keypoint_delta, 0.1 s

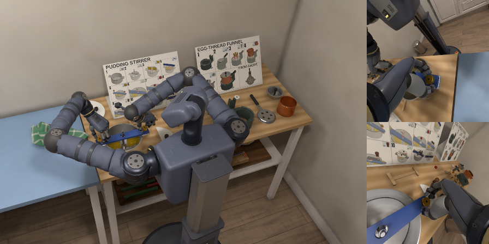R -112 1401 1292, 1 100 -1, 56 0 83, 32, tips 15 23 124, 24 70 125, 6 70 125, -10 41 64, -22 40 57. L -323 1400 1206, 0 100 0, -87 0 50, 32, tips 15 -23 124, 24 -71 125, 6 -71 126, -10 -41 66, -21 -39 59. Base. Camera 1520, 4 72 69, 100 -6 0

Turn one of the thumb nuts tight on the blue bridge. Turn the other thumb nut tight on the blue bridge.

R501500500520500488476499514t500500500i500500500m500499500r500500502l500500501 L501499499498501477502501524t500500500i500500500m500500500r500501500l500500500 B500500500
